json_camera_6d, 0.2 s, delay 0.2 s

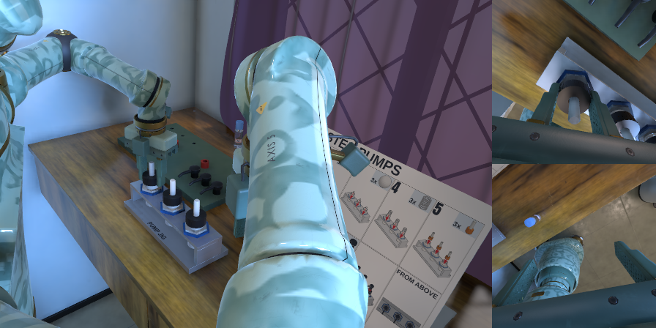R 19 110 477, -8 86 50, 39 49 -78, 110. L -218 31 956, -9 87 49, 89 29 -35, 40. Base. Camera 614, 8 -86 -50
{"right": {"position": [0.019, 0.110, 0.477], "rotation": [0.918, -0.127, 0.375, 0.387, 0.488, -0.782], "gripper": 0.110}, "left": {"position": [-0.218, 0.031, 0.956], "rotation": [0.445, -0.401, 0.800, 0.891, 0.287, -0.352], "gripper": 0.040}, "base": [0.000, 0.000, 0.000]}

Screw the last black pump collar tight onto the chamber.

{"right": {"position": [0.019, 0.110, 0.478], "rotation": [0.918, -0.127, 0.375, 0.387, 0.488, -0.782], "gripper": 0.110}, "left": {"position": [-0.218, 0.034, 0.958], "rotation": [0.793, -0.232, 0.563, 0.602, 0.439, -0.667], "gripper": 0.035}, "base": [0.000, 0.000, 0.000]}
